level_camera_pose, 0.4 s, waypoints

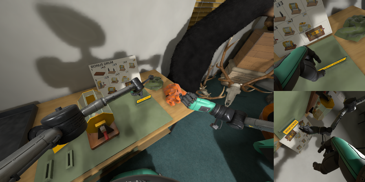R 276 365 368, -23 2 97, -97 -1 -22, 20, tips 15 22 124, 15 71 126, 7 43 74, -10 40 66, -22 39 59. L 30 500 490, 32 95 4, 48 -12 -87, 13, tips 15 -27 125, 15 -66 125, 6 -43 75, -10 -40 66, -21 -39 60. Base. Head -9 40. Camera 605, 0 68 74, 100 -1 0
R569591342477502597403499478020t500500500i500500500m500500500r500500500l500500500 L507625372532595504548488413013t500500500i500500500m500500500r500500500l500500500 B500500500 E500500

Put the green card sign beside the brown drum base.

R569591342477502597403499477020i500501499m500501499r500500499 L509626373533594505549488414012t501500500m500500499r500499500 E501500
